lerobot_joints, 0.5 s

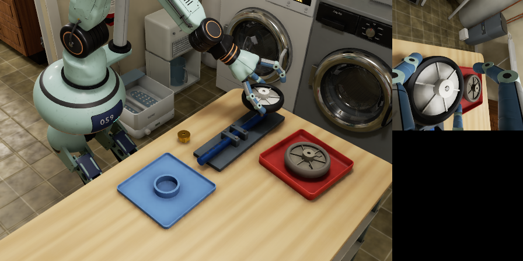R joints -11 10 112 96 17 -53, 568 191 140, 65 45 -61, 74 -54 39, 115, tips 0 -75 146, 34 20 146, -70 41 145. Torso joints 158. Camera 1061 -766 861, -48 59 -65, 77 64 3
{"j1.pos": -10.9, "j2.pos": 9.9, "j3.pos": 111.8, "j4.pos": 96.2, "j5.pos": 17.5, "j6.pos": -53.1, "grip.pos": 81, "thumb_x.pos": 0.0, "thumb_y.pos": -75.1, "thumb_z.pos": 145.9, "index_x.pos": 34.0, "index_y.pos": 19.7, "index_z.pos": 146.3, "middle_x.pos": -70.0, "middle_y.pos": 41.4, "middle_z.pos": 144.9, "t1.pos": 158.3}

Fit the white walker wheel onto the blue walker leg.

{"j1.pos": -10.7, "j2.pos": 11.8, "j3.pos": 113.0, "j4.pos": 105.5, "j5.pos": 18.1, "j6.pos": -63.0, "grip.pos": 70, "thumb_x.pos": 1.0, "thumb_y.pos": -56.7, "thumb_z.pos": 148.8, "index_x.pos": 34.1, "index_y.pos": 19.7, "index_z.pos": 146.3, "middle_x.pos": -50.4, "middle_y.pos": 19.9, "middle_z.pos": 149.8, "t1.pos": 158.3}
